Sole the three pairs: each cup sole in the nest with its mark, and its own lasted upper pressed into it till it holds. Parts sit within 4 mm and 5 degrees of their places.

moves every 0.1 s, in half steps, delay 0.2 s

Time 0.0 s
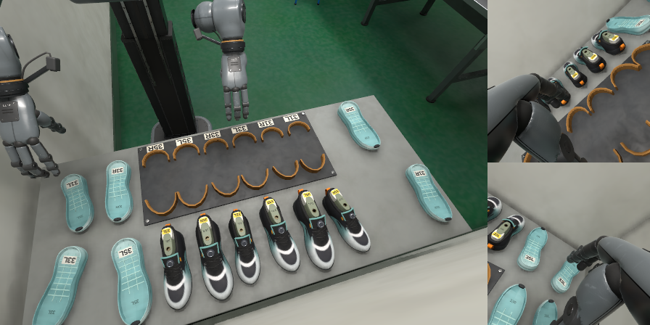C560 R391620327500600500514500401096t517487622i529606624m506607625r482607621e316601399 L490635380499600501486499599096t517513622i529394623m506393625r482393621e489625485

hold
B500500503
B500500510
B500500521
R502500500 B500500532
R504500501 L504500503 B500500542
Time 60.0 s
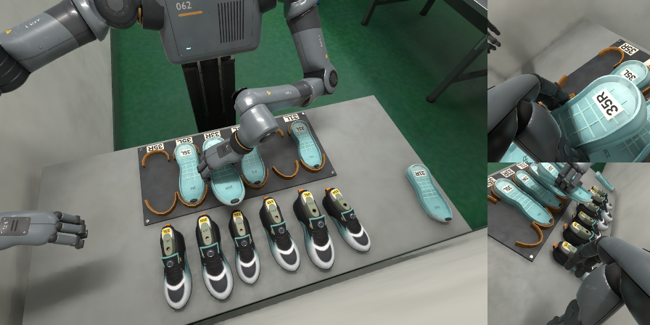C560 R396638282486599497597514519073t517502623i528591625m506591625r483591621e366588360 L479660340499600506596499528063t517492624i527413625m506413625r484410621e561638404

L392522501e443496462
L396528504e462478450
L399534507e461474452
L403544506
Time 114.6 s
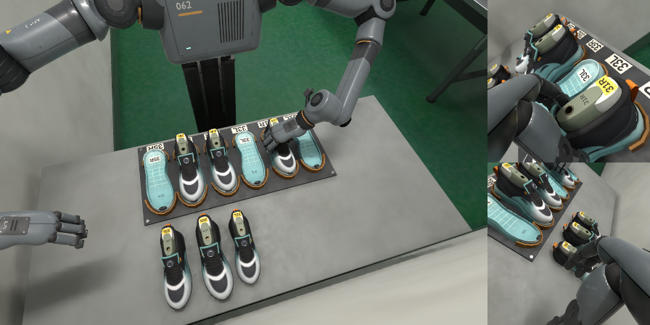C560 R396637282486599497597514519073t517502623i528591625m506591625r483591621e366588360 L531679374498600507596500527060t517493624i527416625m506416625r484416621e599602443

R544522495499498496500 L500450500
R568536491497498495500 L509424497
R581542491497496495500 L526410492
R587544491498496493500m500501500 L547420484501498498500
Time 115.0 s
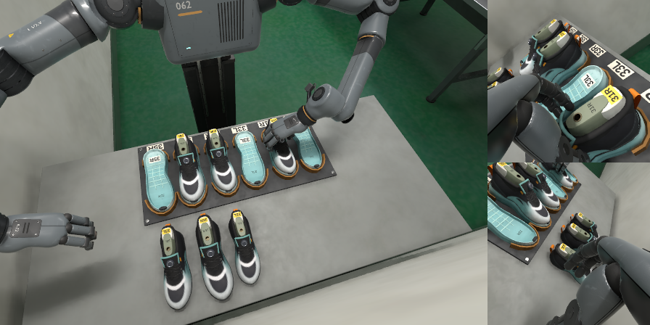C560 R405642281489599497597512520073t517502623i528591625m506591625r483591621e369591358 L532669373499600507596499527059t517492624i527416625m506416625r484415621e601596444

R589546491499496491500 L575442476499498496500
R589546491496496492500 L592458469499498496500
R590546489496496492500 L599464467499496496500
R590546489497496491500i500501500r500501500 L599466467499496496500
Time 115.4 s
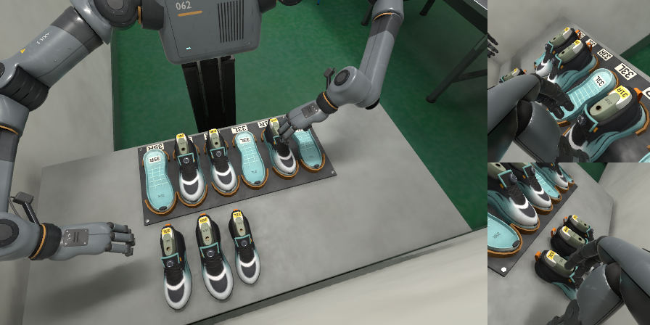C560 R425652279494600495597507523073t517502623i528591625m506592625r483591621e376599353 L547655368501600507596497528059t517492624i527416625m506416625r484415621e602584446

R587546491497496491500 L599468467499498496500
R583544491498496493500 L599466467500498494500
R575538491498496493500 L597466468500496494500
R554528495 L597466468500496494500
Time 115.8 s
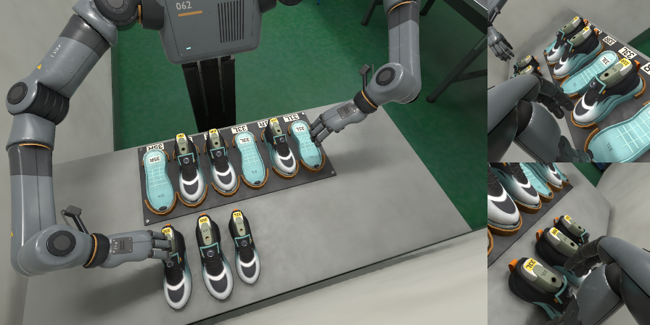C560 R444662277500600494596502526074t517502623i528592625m506592625r483592621e386606348 L569648361504600506595494530059t517492624i527416625m506416625r484415621e602580446

R526512498 L597466468500498494500
L595466468498498493500
L594466470498496493500
L597466468500496494500
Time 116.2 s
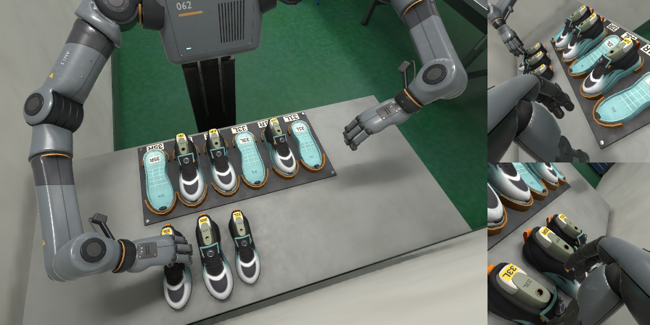C560 R452666276502600493596500527074t517502623i528592625m506592625r483592621e390608346 L591640354508600505594491533059t517492624i527416625m506416625r484415621e603581441

L599472467500498494500
L588490470500498494500
L571512477
L545520485
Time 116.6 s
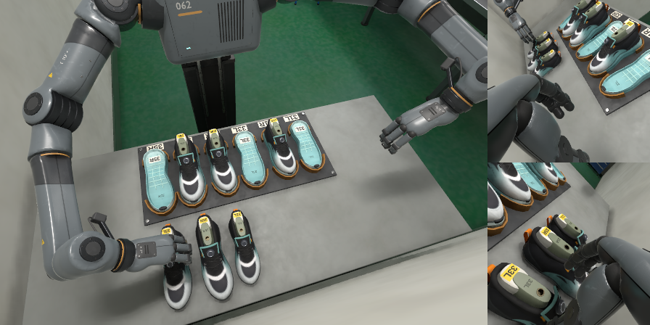C560 R452666276502600493596500527074t517502623i528592625m506592625r483592621e390608346 L612635347511599505593488535059t517492624i527416625m506416625r484415621e602585430

L519512494
L503504499
hold
hold
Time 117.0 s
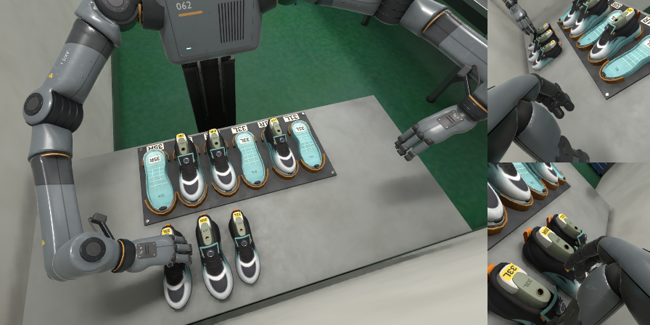C560 R451666276502600493596500527074t517502623i528592625m506592625r483592621e390608346 L618637345512599505593487535059t517492624i527416625m506416625r484415621e602587426

R503526497
R506552494
R506564494
R502564494t500503500i500498500m500497500r500497500
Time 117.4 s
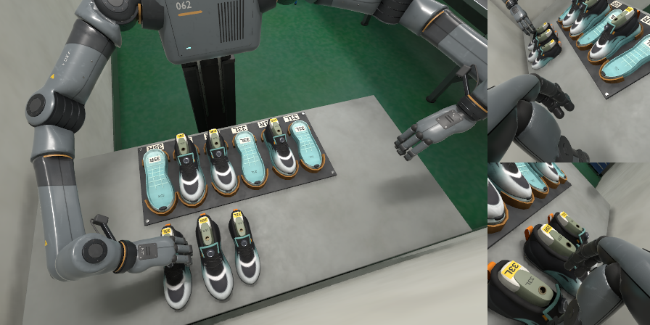C560 R452672275502600493596500527074t517502623i528592625m506592625r483592621e393611345 L618638345512599505593487535059t517492624i527416625m506416625r484415621e602587426

R500562500498500499500t500504500i500499500m500499500r500496500
R499554502t500514501i500493501m500496500r501494500
R499534502t500504500i500496500m500496500r500497500
R500512500t500502500i499492500m500491500r501493500
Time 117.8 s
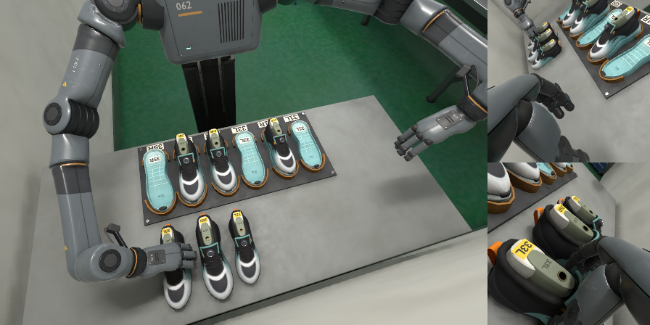C560 R452684275502600493596500527069t517505624i528591625m506590625r484589621e397614345 L618638345512599505593487535059t517492624i527416625m506416625r484415621e602587426

Rt500497500i499491500m500488500r501489500
Rt500498500i499489500m500488500r501488500 L500500500
Rt500503500i500500499m500500499r500496500
Rt501522498i500494499m500499499r500498500
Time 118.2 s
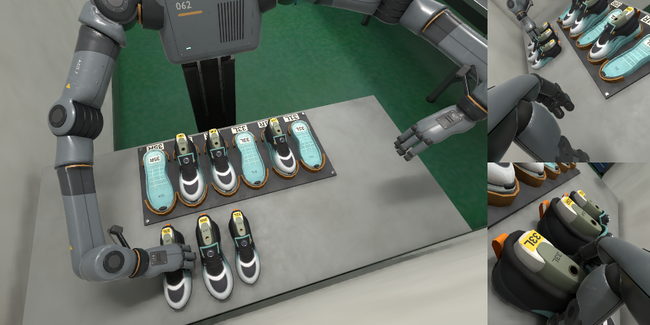C560 R452687275502600492596500527056t517506624i526579625m506579625r485578621e399616346 L618638345512599505593487535059t517492624i527416625m506416625r484415621e602587426

Rt502538493i499487497m500496498
Rt503543490i499481496m500490498r500493499
R502494501t503540490i498480496
R502466501t503543488i498475494m500484496
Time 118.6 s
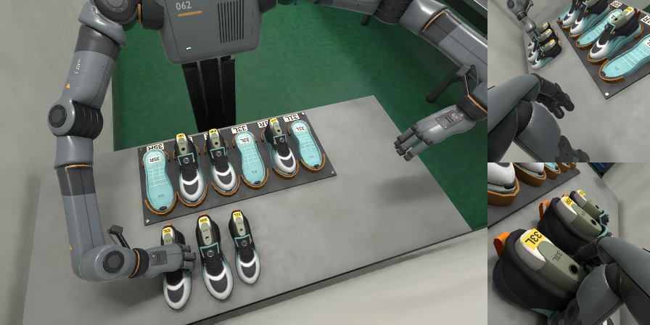C560 R452687275502600492596500527052t517511624i526579625m506580624r485580621e399616346 L617637345512599505593487535059t517492624i527416625m506416625r484415621e602587426

R504432501
R508406509
R512396523m500485497
R520394536e459474510
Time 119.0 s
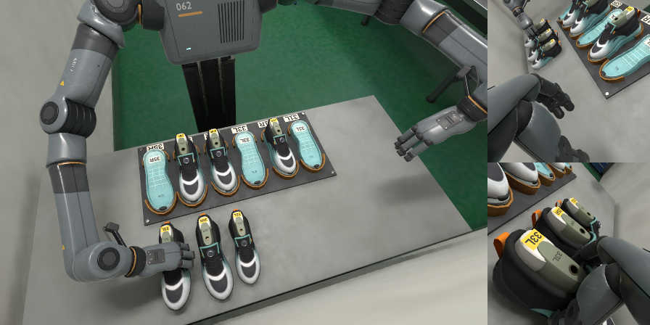C560 R453675275502600492596500527051t517511624i526578625m506579624r485579621e393612346 L618638345512599505593487535059t517492624i527416625m506416625r484415621e602587426

R527402547503500499500t503542489i498477495m500486497e465478512
R534416557
R541428566502500501500t503540490i498478496
R546446578504500501500t503539491i498479496m500487497
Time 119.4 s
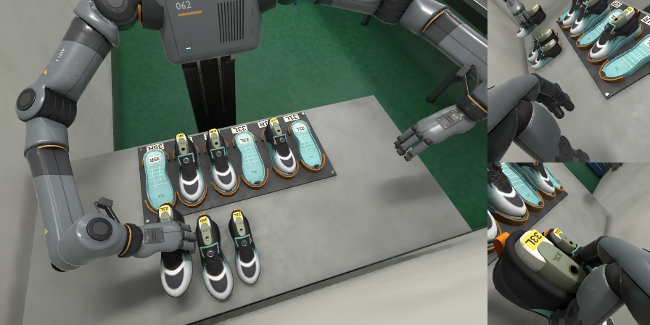C560 R459654285502600493596500527051t517511624i526578625m506579625r485579621e385606348 L617638345512599505593487535059t517492624i527416625m506416625r484415621e602586426

R550464586t503538491
R554480591t503537491i498480496
R555492590503500499500
R557494590504500499500
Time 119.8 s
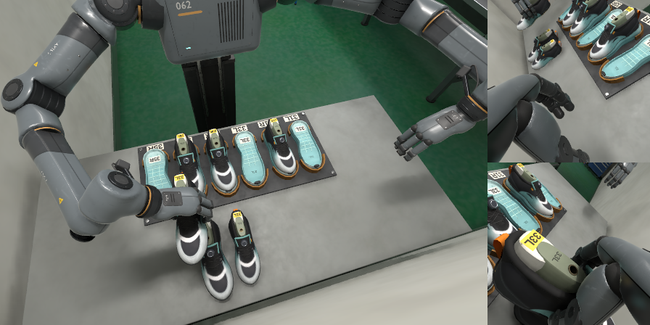C560 R468647301501600494596500527051t517510624i526578625m506579625r485579621e381604350 L617638345512599505593487535059t517492624i527416625m506416625r484415621e602587426

R555494590
R554492591502498501500
R556492594
R555490590503500499500t503536492i498481496m500488497
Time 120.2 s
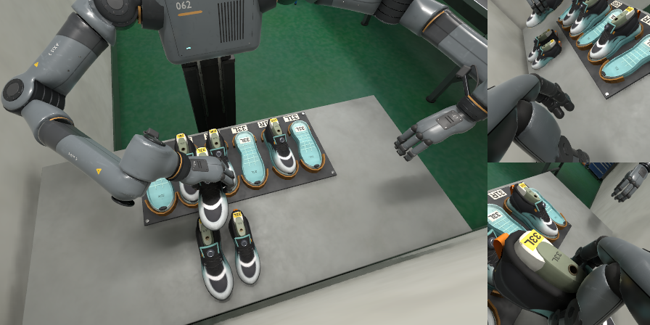C560 R480646321501600496596500527051t517510624i526578625m506579625r485579621e380604352 L617638345512599505593487535059t517492624i527416625m506416625r484415621e602586426

R555492590504500499500
R553504589
R552518586503500499500
R548538579
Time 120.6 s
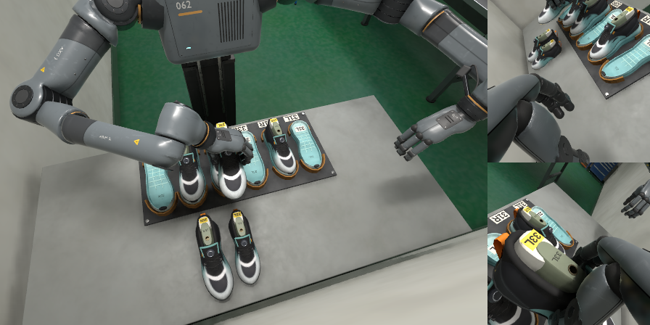C560 R494646343501600498596500527051t517510624i526578625m506579625r485578621e386607348 L617638345512599505593487535059t517492624i527416625m506416625r484415621e602586426

R544554571502500501500
R540570566
R534574557503500499500
R524574542
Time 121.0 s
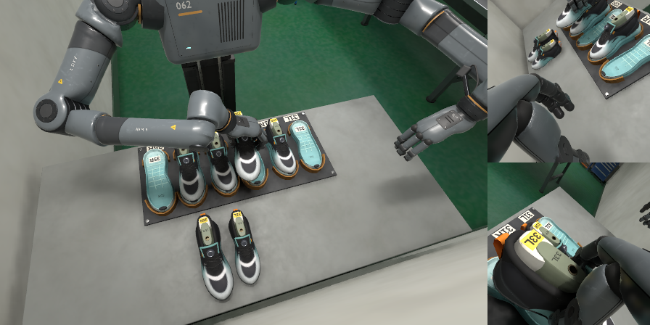C560 R504658359500600499596501527051t517510624i526578625m506579625r485578621e394615348 L618638345512599505593487535059t517492624i527416625m506416625r484415621e602586426

R515564526
R504538512
hold
hold
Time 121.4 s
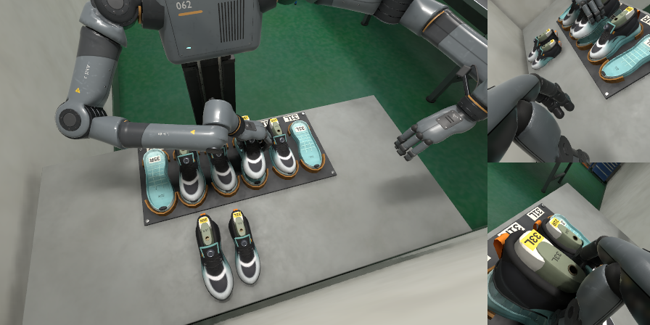C560 R508672366500600500596500527051t517510624i526578625m506579625r485578621e398623351 L618638345512599505593487535059t517492624i527416625m506416625r484415621e602586426

hold
R500512500501498503500
R498526499501496503500
R498530499
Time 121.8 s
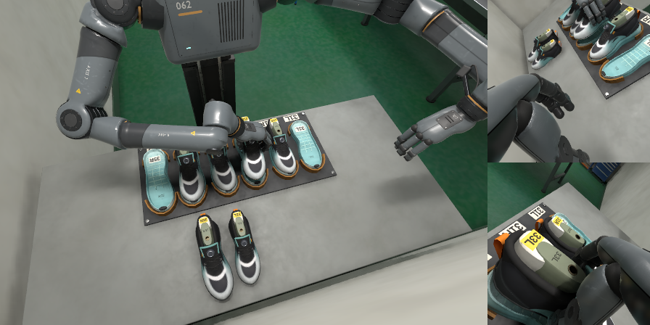C560 R508673366500600500596500528051t517510624i526578625m506579625r485578621e398623351 L617638345512599505593487535059t517492624i527416625m506416625r484415621e602586426

R500528500
R499528502
R499526502
R497520501t502537491
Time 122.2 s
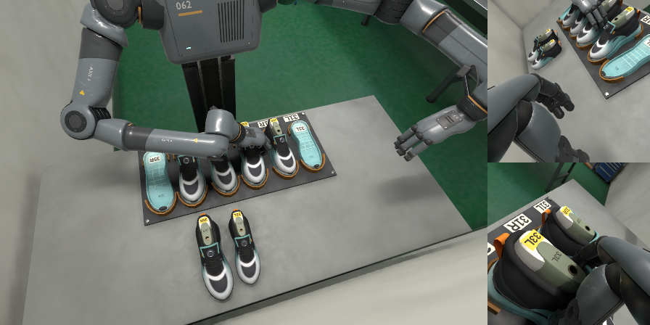C560 R508680366499600500596500529051t517510624i526578625m506579625r485578621e398625353 L617638345512599505593487535059t517492624i527416625m506416625r484415621e602586426

Rt502540491i499481496
Rt503543489i498479495m500488497
Rt504545488i498478495
R497508501
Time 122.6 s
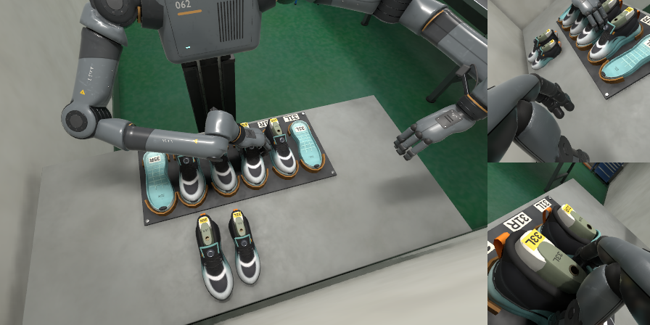C560 R508680366500600500596500529051t517509624i526577625m506578624r485578621e399625353 L617637345512599505593487535059t517492624i527416625m506416625r484415621e602586426

R497498501
R497488501
R497482501
R499482502t503543489i498479495
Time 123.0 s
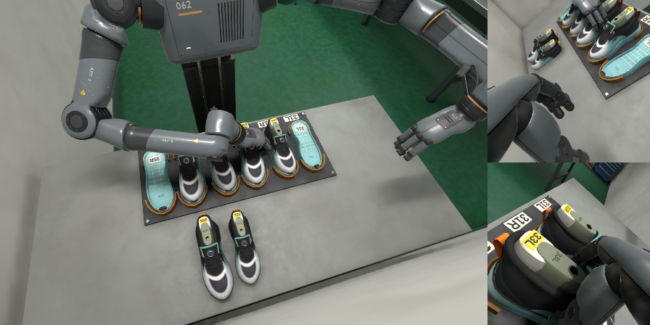C560 R508680366499600500596501529051t517510624i526577625m506578624r485578621e398625353 L618638345512599505593487535059t517492624i527416625m506416625r484415621e602587426

Rt503542489r500494499
Rt503541490i498480496
hold
R500498500t503538491i499482496m500489497r500495499
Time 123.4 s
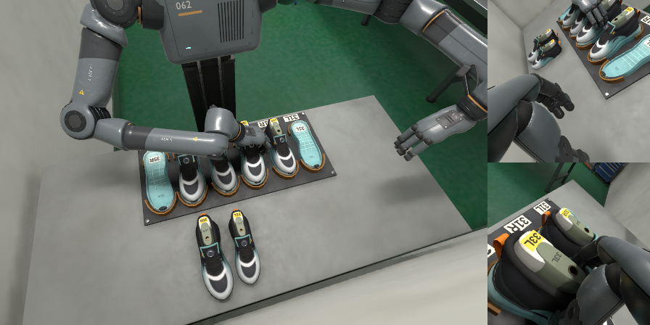C560 R508678366500600500596500529051t517510624i526577625m506578624r485578621e398625353 L617637345512599505593487535059t517492624i527416625m506416625r484415621e602586426

R498504499t502536493i499483497m500490498
R498514499t502527496i499487498m500492499r500496499
Rt500509500i500496500m500497500r500499500
Rt500499500i500501500m500500499r500500501
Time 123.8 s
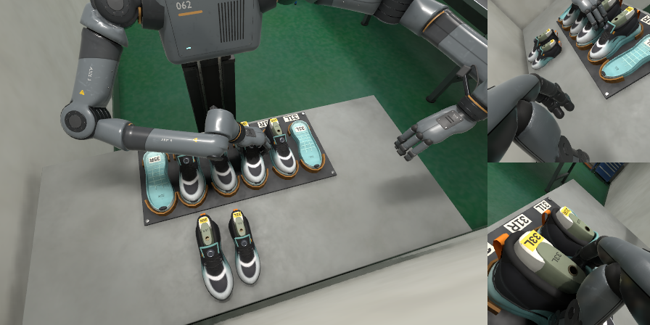C560 R508680366499600500596500529052t517510624i526578625m506579625r485578621e398625353 L618638345512599505593487535059t517492624i527416625m506416625r484415621e602586426

R500496500t500499500i500501500m500501500r500501500
R500494500t500499500i500502500m500502500r500502500
Rt500499500i500502500m500502500r500503500
Rt500496500i500505500m500505500r499506500
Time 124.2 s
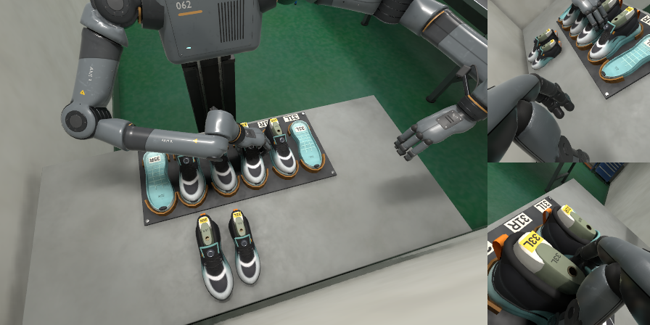C560 R508679366500600500596500529056t517507624i527579625m506580625r485579621e398625353 L618638345512599505593487535059t517492624i527416625m506416625r484415621e602586426

Ri501506500m500506500r499506500
Rt500499500m500504500
R500496500t500502500
R500468500t500503500
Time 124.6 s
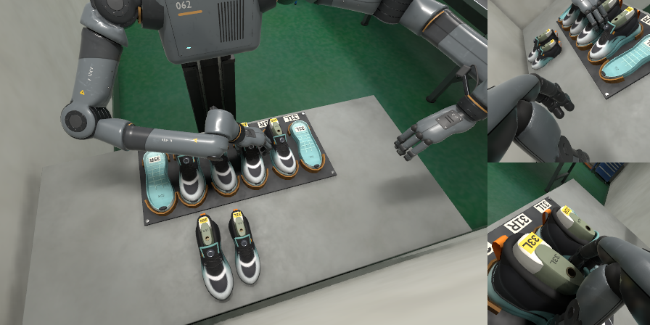C560 R508679366499600500596500529065t517504624i527585625m506586625r484586621e398625353 L617638345512599505593487535059t517492624i527416625m506416625r484415621e602586426

R497436495t500501500
R495420475t500501500i500501500m500501500e497464472
R496418448m500502500r500501500
R495442420497502501500i500501500
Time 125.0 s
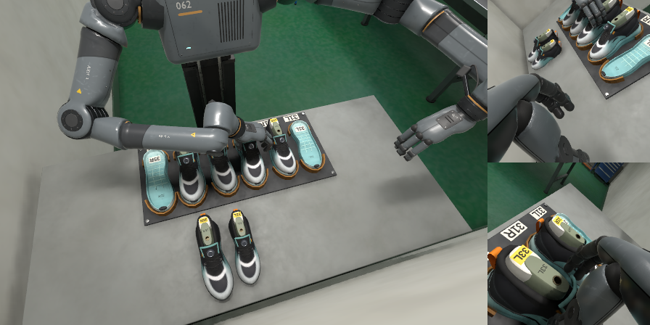C560 R507667364500600500596500529064t517506624i527586625m506586625r484586621e398621349 L617638345512599505593487535059t517492624i527416625m506416625r484415621e602587426

R493472401496502499500t500499500i500502500m500502500r500502500
R491494394
R492506390496502499500r500502500
R492514390t500499500m500501500
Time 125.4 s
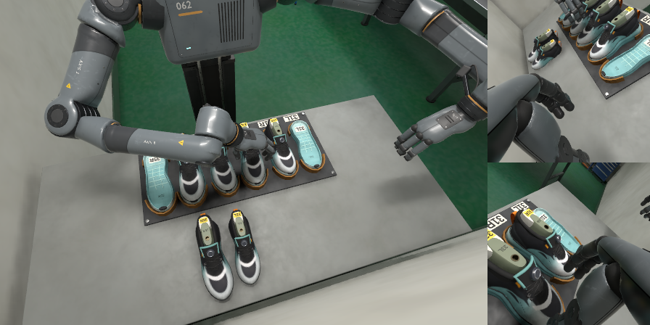C560 R506659344500600499596500528066t517506624i527588625m506588625r484588621e397615346 L618638345512599505593487535059t517492624i527416625m506416625r484415621e602587426

R493518393496500499500t500498500i500501500m500501500
R493518393496502499500m500501500
R492516394496502501500i500502500m500501500r500501500
R491516392496502501500m500501500
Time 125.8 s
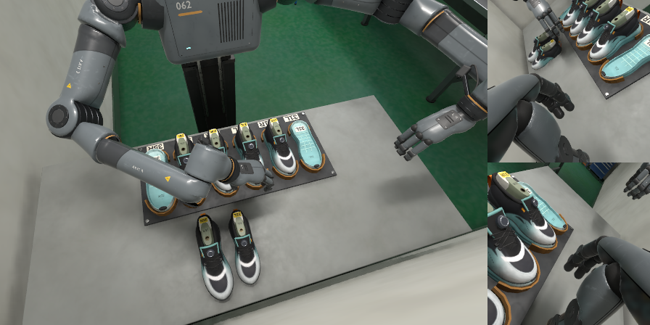C560 R505662322501600497596500528068t517504624i527589625m506589625r484589621e399615345 L617637345512599505593487535059t517492624i527416625m506416625r484415621e602587426

R492516394494502498500
R493516407
R494512422
R497506457
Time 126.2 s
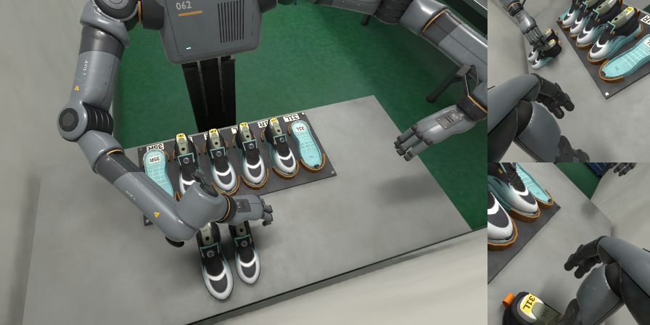C560 R503665299501600494596500526070t517504624i528590625m506590625r484590621e407614341 L617638345512599505593487535059t517492624i527416625m506416625r484415621e602587426

R500502487
R499500502496500499500
hold
hold
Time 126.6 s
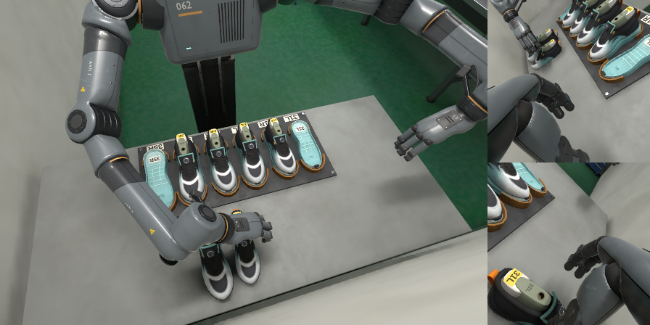C560 R502667291502600493596500526070t517504624i528590625m506590625r484590621e413613340 L618638345512599505593487535059t517492624i527416625m506416625r484415621e602587426

R503524490499502502500
R505550485499504502500
R504564489
R500568494t500502500i500499500m500497500r500498500
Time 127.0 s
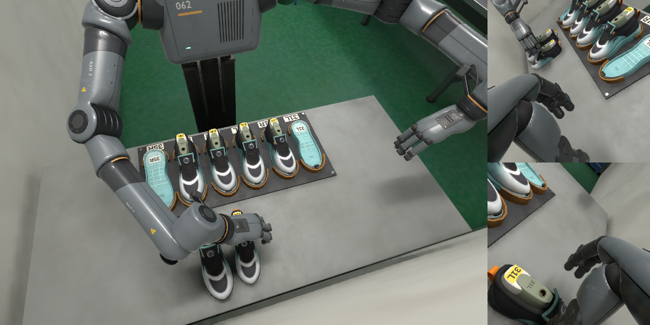C560 R503672289501600492597501525070t517504624i528590625m506590625r484590621e415614340 L617637345512599505593487535059t517492624i527416625m506416625r484415621e602587426

R499564497t500504500i500496500r500497500
R500556500t500506500i499494500m500494500r501494500
R500534500t500510500i499489500m500490500r501490500
R500512500t500511500i499489500m500488500r501489500
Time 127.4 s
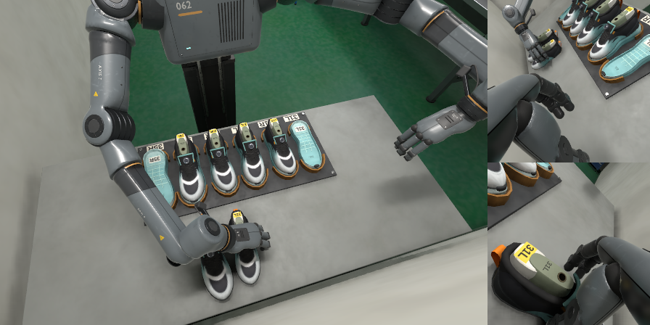C560 R503686288501600492597501525063t517507624i527587625m506587625r484587621e420619342 L617637345512599505593487535059t517492624i527416625m506416625r484415621e602587426

Rt500498500i499489500m500488500r501488500
Rt500505500i500499500m500500499r500499499
R500500500t502523496i500493498m500497498r500496499
Rt503541491i499486497m500495498
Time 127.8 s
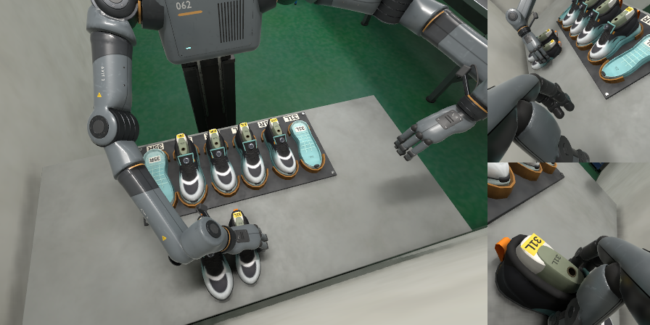C560 R503687288501600492597501525052t517508624i526576625m506577625r485577622e421619343 L617637345512599505593487535059t517492624i527416625m506416625r484415621e602587426

Rt503542489i499482496m500491498r500495499
Rt503543487i498476494m500485496r500494499
R501494503
R503468503
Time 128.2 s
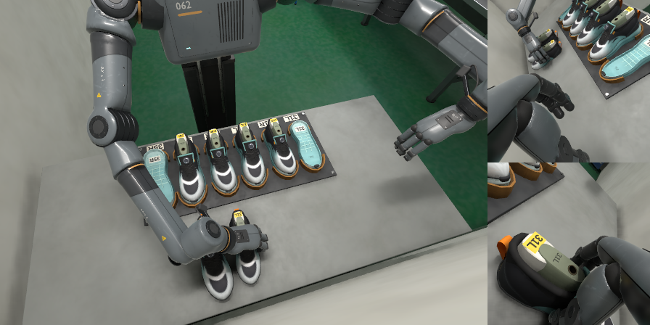C560 R503687288501600492597501525048t517513624i526578625m506579624r485579621e421619343 L617637345512599505593487535059t517492624i527416625m506416625r484415621e602587426

R506440508
R522432537
R538438565502500501500
R547442576
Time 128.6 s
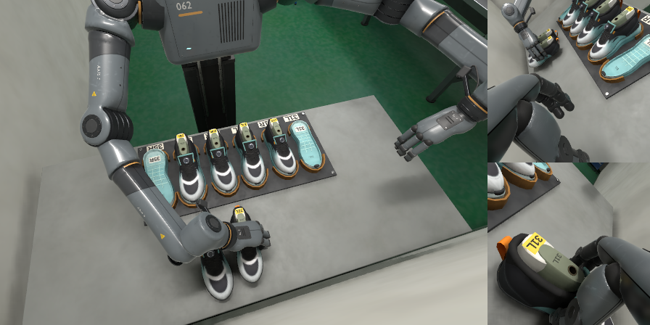C560 R504679290501600492597501524048t517513624i526577625m506579624r485579621e418618342 L618638345512599505593487535059t517492624i527416625m506416625r484415621e602587426

R548446577504500499500e497496497
R550452579t503541488i498477495m500485497
R551452582502498501500
R550454579502498501500
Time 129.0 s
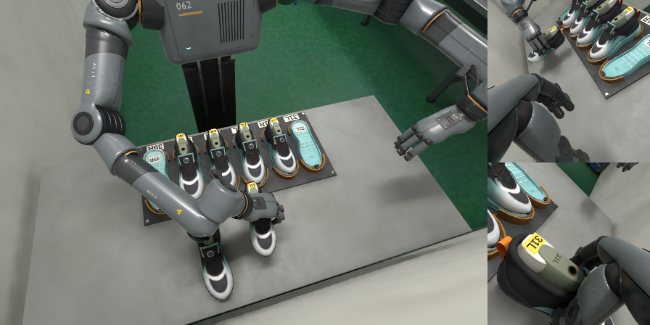C560 R516667309501600494597500524048t517513624i526577625m506579624r485579621e414615341 L618638345512599505593487535059t517492624i527416625m506416625r484415621e602587426

R551456582t503540489i498478495
R552460584504498499500
R553462583t503538489i498479495m500486496r500494499
R551464582502500501500t503537490
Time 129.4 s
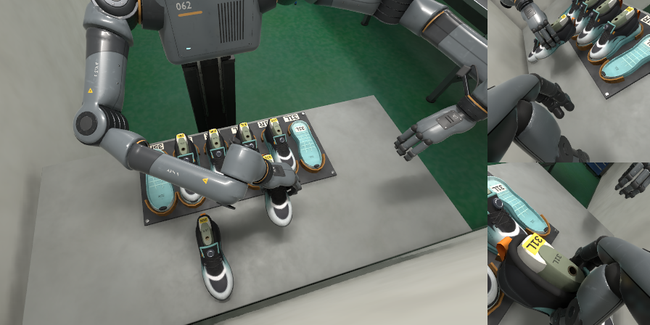C560 R526659325501600495597501525048t516513624i526577625m506579625r485579621e417613339 L617638345512599505593487535059t517492624i527416625m506416625r484415621e602587426

R550466584502500501500i498480495
R554474587
R555486590504498499500
R556494588
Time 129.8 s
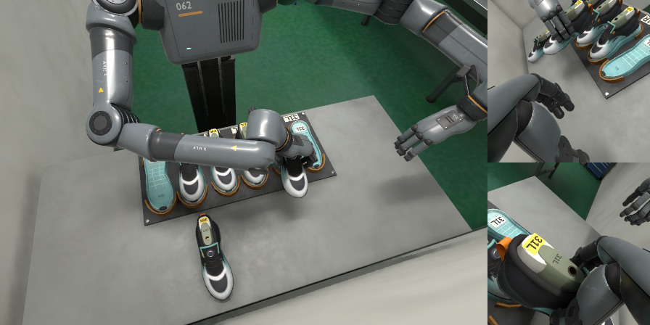C560 R539652345500600497597501526048t516513624i526577625m506579625r485579621e429611338 L617638345512599505593487535059t517492624i527416625m506416625r484415621e602587426

R554504585
R550524579502500501500
R545546574
R541560568
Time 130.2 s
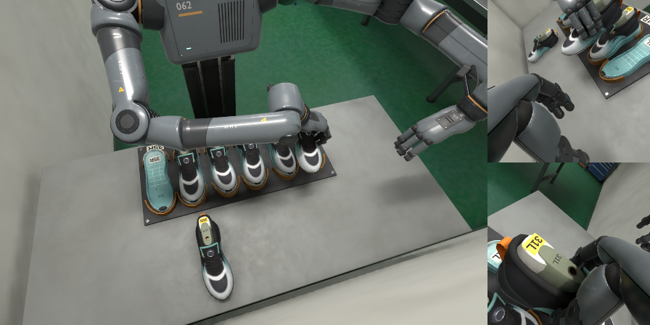C560 R551654364499600499596501526048t516513624i526577625m506578625r485579621e442612340 L618638345512599505593487535059t517492624i527416625m506416625r484415621e602587426

R537566561503498499500
R531566554
R524554542
R513530523
